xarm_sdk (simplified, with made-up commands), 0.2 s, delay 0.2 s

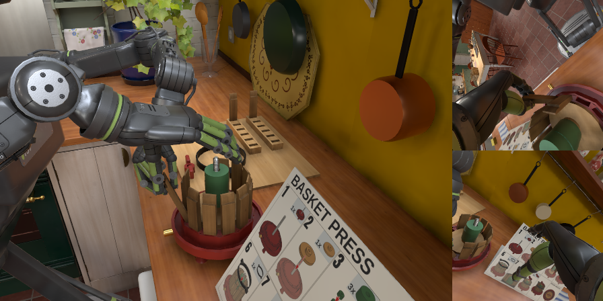R 478 -280 1223, 31 11 -94, 89 32 33, 96, tips 15 -12 123, 21 106 124, 4 106 125, -13 107 122, -28 104 102. L 410 -130 1083, 38 -30 -88, 90 33 27, 7, tips 15 -35 125, 24 -56 126, 6 -57 125, -10 -43 56, -22 -42 51. Base. Camera 512 -701 1502, 3 86 -51, 100 -4 -1
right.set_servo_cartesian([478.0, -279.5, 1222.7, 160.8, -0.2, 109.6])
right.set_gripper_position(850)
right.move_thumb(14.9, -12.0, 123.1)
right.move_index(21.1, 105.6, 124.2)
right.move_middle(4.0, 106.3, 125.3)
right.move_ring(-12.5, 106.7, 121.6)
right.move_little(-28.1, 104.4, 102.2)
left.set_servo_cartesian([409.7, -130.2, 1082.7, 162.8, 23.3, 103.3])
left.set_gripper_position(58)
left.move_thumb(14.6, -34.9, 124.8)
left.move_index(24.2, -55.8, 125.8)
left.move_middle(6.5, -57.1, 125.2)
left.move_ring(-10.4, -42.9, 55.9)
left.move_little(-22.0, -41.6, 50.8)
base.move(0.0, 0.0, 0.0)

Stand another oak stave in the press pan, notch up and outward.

right.set_servo_cartesian([477.7, -280.2, 1222.7, 160.9, -0.2, 109.6])
left.set_servo_cartesian([417.5, -127.1, 1083.0, 169.1, 23.6, 105.8])
left.set_gripper_position(0)
left.move_thumb(18.4, -56.2, 117.4)
left.move_index(21.6, -44.3, 121.7)
left.move_middle(5.7, -47.9, 120.5)
left.move_ring(-10.7, -42.4, 55.6)
left.move_little(-21.6, -41.6, 50.7)
base.move(-0.1, 0.0, 0.0)
